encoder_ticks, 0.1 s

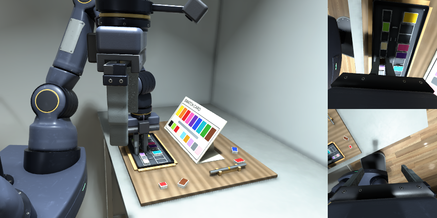R joints -37 -2 -14 97 -19 93 23, 339 -201 287, 0 0 -100, 0 -100 0, 110. L joints 0 17 9 130 -35 42 146, 327 187 31, 0 0 -100, 94 34 0, 15. Torso joints 430. Base. Camera 385 -518 406, 2 95 -31, 100 -1 4
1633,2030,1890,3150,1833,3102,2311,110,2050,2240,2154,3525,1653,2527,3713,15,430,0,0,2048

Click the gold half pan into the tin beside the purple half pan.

1632,2030,1890,3147,1834,3105,2311,110,2048,2238,2152,3529,1653,2526,3715,25,429,0,0,2048
